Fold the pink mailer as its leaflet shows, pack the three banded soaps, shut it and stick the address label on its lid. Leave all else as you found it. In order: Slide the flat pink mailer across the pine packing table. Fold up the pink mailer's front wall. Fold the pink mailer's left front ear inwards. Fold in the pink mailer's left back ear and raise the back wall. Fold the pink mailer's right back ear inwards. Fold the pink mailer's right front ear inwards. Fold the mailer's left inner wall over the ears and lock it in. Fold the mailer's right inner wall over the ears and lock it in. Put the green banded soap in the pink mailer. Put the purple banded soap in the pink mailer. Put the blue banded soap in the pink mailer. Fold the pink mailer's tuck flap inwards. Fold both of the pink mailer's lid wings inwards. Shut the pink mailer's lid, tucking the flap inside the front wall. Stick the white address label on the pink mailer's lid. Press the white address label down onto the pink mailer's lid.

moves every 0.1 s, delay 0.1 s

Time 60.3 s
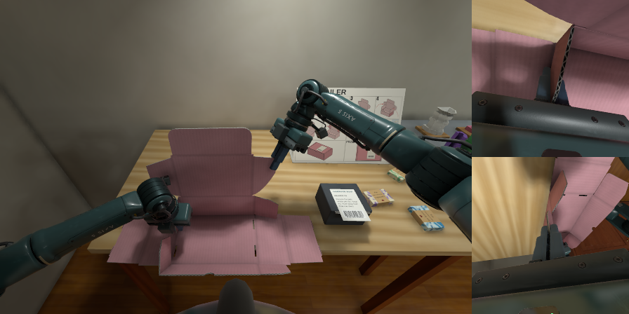C540 R528599358459588478528489405002e585557305 L456642335501598522600499497003e397586276 E500540

R498501487499528497538
R496501491499518498500
R498501498499508499500
hold
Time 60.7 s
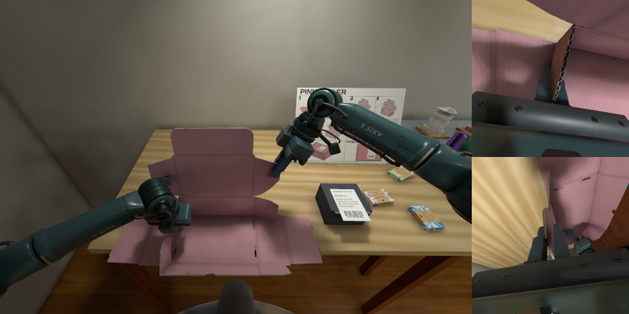C540 R528598352457590493492489401016e597560299 L456642335500598522600501497003e398586277 E500540

hold
hold
hold
hold
hold
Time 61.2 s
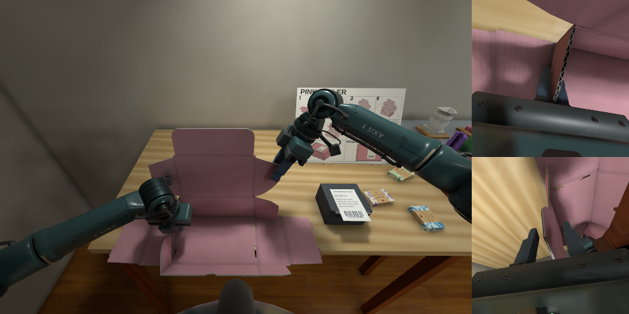C540 R528598352456590494490488401040e597560298 L456642335500598522600501497003e398586277 E500540

hold
R500501502
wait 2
R514504501
R529507499501498499460 L501514498
R536511494506491496500
R531514490512483493500
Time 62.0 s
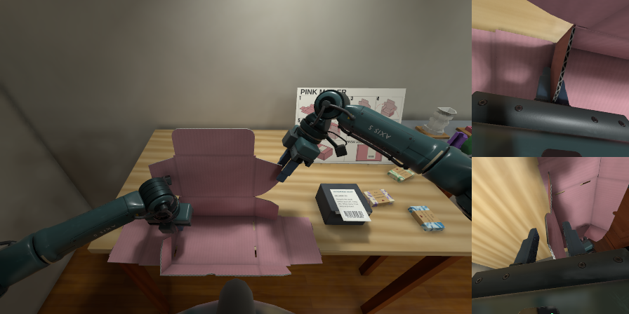C540 R534599352457590494491489401036e601560296 L456642335500598522600501497003e398586277 E500540

R521516488518476490500
R512516487521472488500
R506516486522470487500
R505516486522470487500
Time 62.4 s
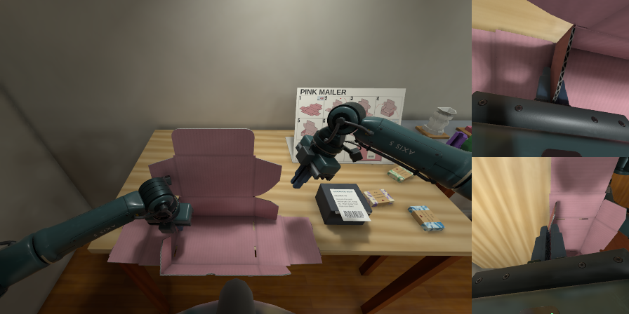C540 R543605347471595505522512403000e609560290 L456642335500598522600501497003e398586277 E500540

R504518489522469486500
R503522493521469485500
R500530501519469484500
R497537509517470482500
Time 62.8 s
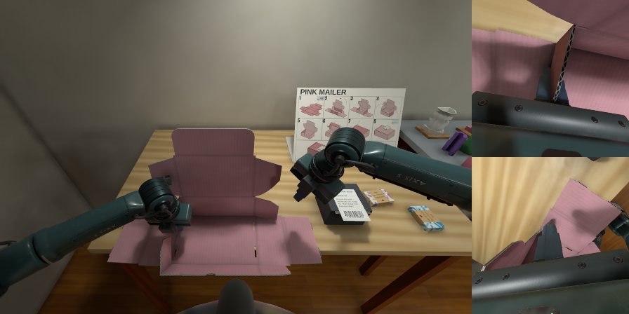C540 R545612341485595526565529430000e614561284 L456642335500598522600501497003e398586277 E500540

R494543514515470479500
R493544517514470479500
R493540517513474481500
R493532514511480485500
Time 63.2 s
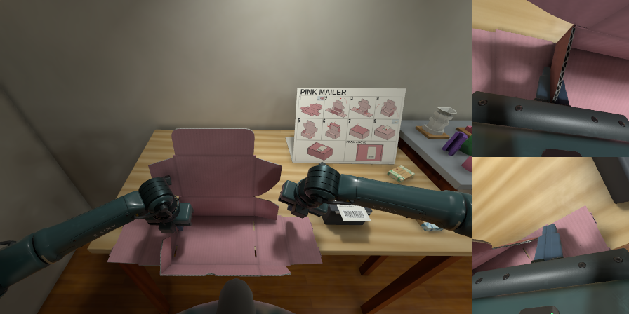C540 R543629346497590543594516472000e609566287 L456642335500598522600501497003e398586277 E500540

R490519508506488491500
R487508502501496497500
R487502494496502500500
R488501486493505502500
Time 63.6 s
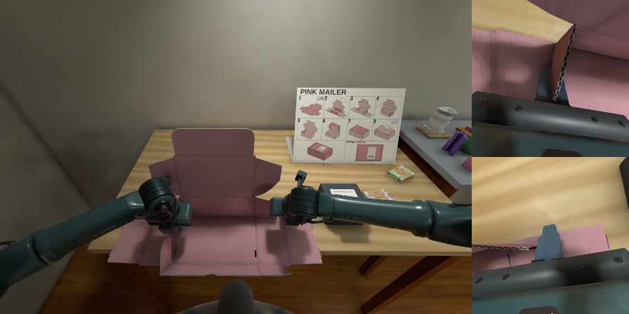C540 R539638349501586551600504492000e603570290 L456642335500598522600501497003e398586277 E500540

R487500481490505503500
R483501479488505504500
R478501481487505506500
R474501483488505508500
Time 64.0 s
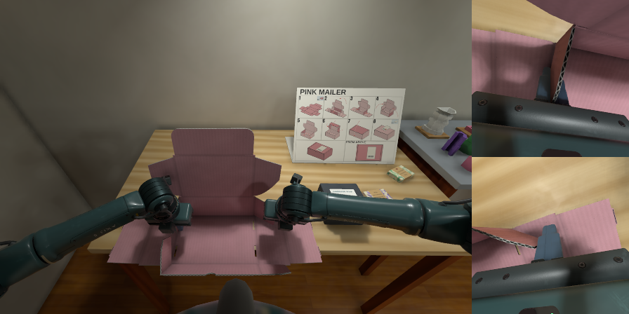C540 R534638342501592540599505485000e600571292 L456642335500598522600501498003e398586277 E500540

R472500488492503510500
R470499492495502512500
R470497496498501514500
R473495499500501514500
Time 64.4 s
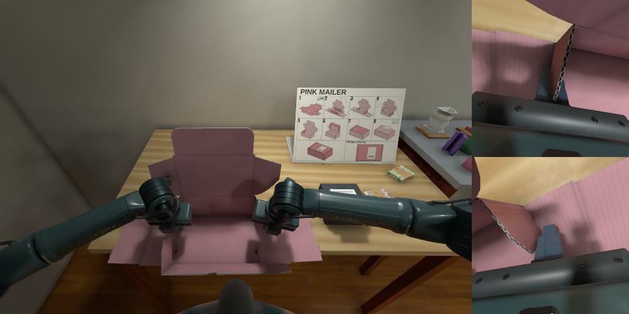C540 R523638336490595529596517479000e597573293 L456642335500598522600500498003e398586277 E500540

R484496501501500509500
hold
hold
hold
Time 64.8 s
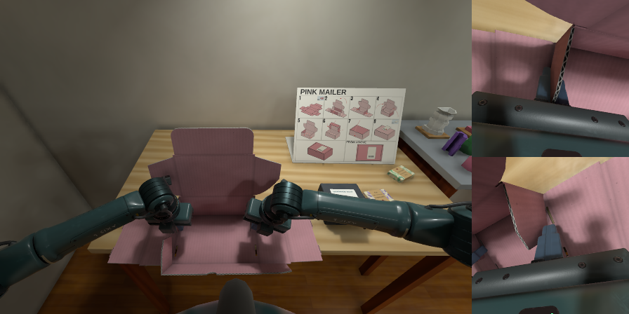C540 R516636335478593530593529479000e596575292 L456642335500598522600500498003e398586277 E500540

hold
hold
R491499506500501506500
R482498511501501513500
R477499515502501516500
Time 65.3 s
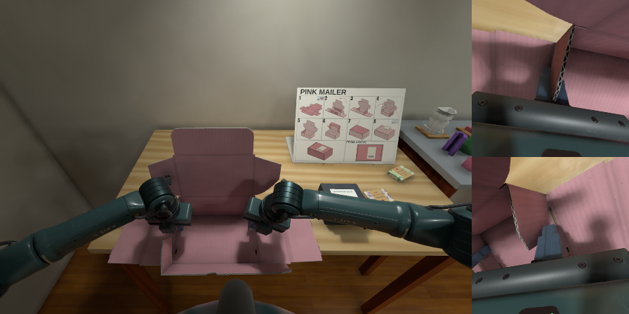C540 R514636337473591530591534479000e597575292 L456642335500598522600500498003e398586277 E500540

R477500518503501515500
R477502519503501513500
R480503518502501510500
R488503512501501506500
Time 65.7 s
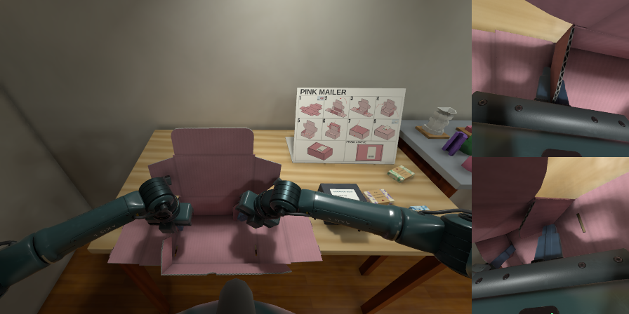C540 R505636343456583534582553479000e595579290 L456642335500598522600501498003e398586277 E500540

hold
hold
hold
hold
R510499493
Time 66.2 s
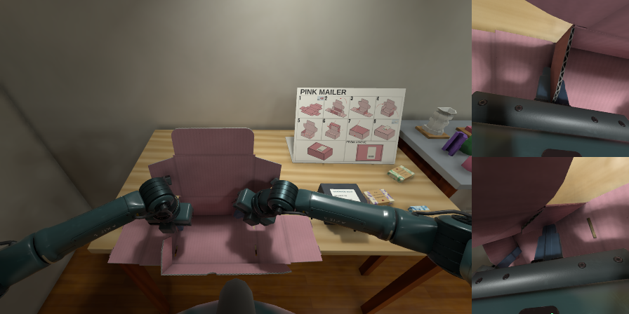C540 R503636345453581535580556479000e593580291 L456642335500598522600501498003e398586277 E500540

R522496484499500500500
R537495477495501501500
R545495475488501503500
R548498479478502506500e535485477
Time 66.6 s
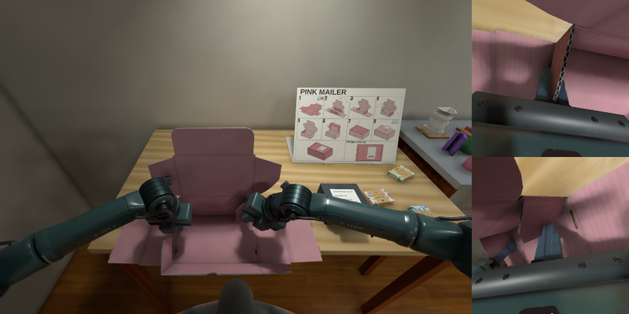C540 R512634339453581534580556478000e602578286 L456642335500598522600501498003e398586277 E500540

R546500484471503508500e525489481
R542500476472503508500
R538499463479502506500
R531500451488501504500
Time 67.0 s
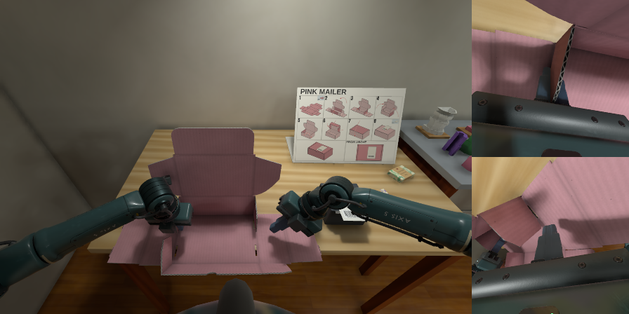C540 R531633330445583508573552456000e614572277 L456642335500598522600501498003e398586277 E500540

R523501445
R511501441
R500500441
R483500453
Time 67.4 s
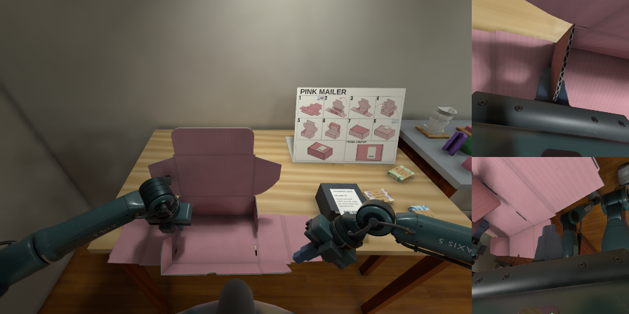C540 R541633307442582500571550450000e626566261 L456642335500598522600501498003e398586277 E500540

R468500470
R469500500
R482501526
R492501543
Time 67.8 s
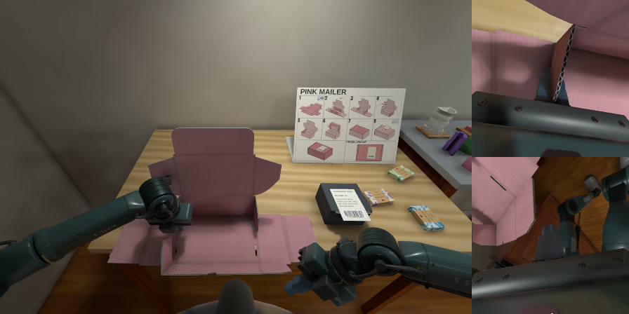C540 R531633294442582500571550450000e625568260 L456642335500598522600501498003e398586277 E500540

R495501546
R492505547499500498500
R488508545499499497500e476509532
R478508538499499495500
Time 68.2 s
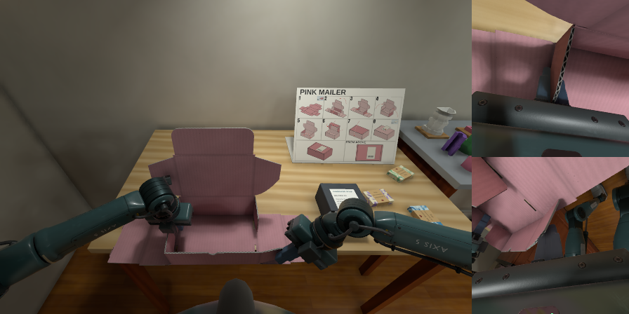C540 R529631312443582500571550450000e619572270 L456642335500598522600501498003e398586277 E500540

R472503531500500492500
R468502515501501492500
R467503501501501494500
R470505487500500496500
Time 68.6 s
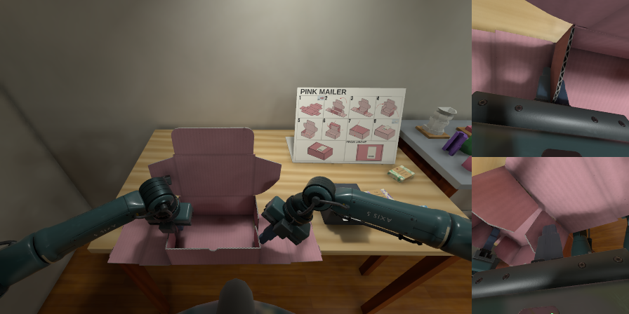C540 R518633323450587499575543450000e606575283 L456642335500598522600501498003e398586277 E500540

R474506481
R478507478
R481507479
R487504486
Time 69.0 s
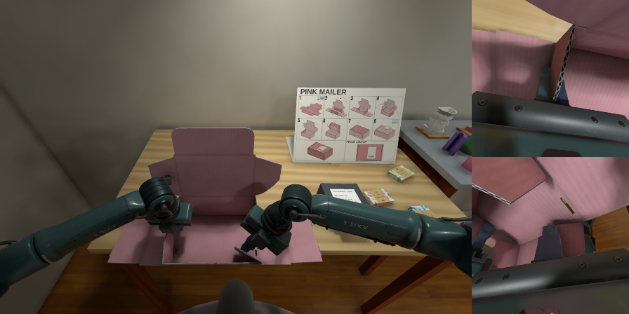C540 R507635316453588499577540450000e599579287 L456642335500598522600501497003e398586277 E500540

hold
R505497508498504498500
R515492521496510494540
R525484533493517490540
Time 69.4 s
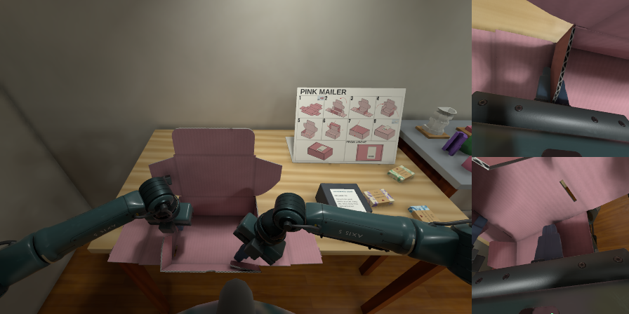C540 R504636313454589499576539448000e598580287 L456642335500598522600501497003e398586277 E500540

R529479538491524487540
R524474531491530485540
R515472518492534484540
R509471510493536483540
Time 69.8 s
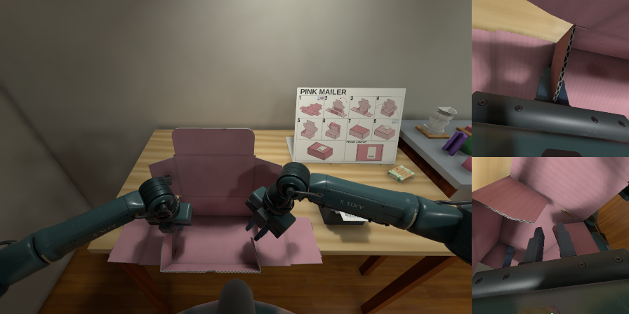C540 R514627326469595501559520422027e597573292 L456642335500598522600501497003e398586277 E500540

R507471508494536483540
R506474507495533485540
R505478506496529487540
R503487504497518492537
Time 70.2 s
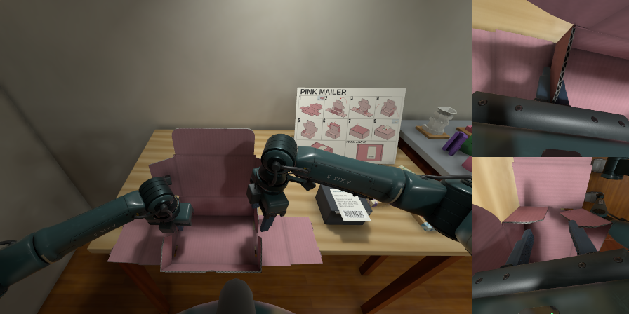C540 R518614329492600502517504401063e590567300 L456642335500598522600501497003e398586277 E500540

R500496502498507497500
R500501501
R500501501500500500500
hold
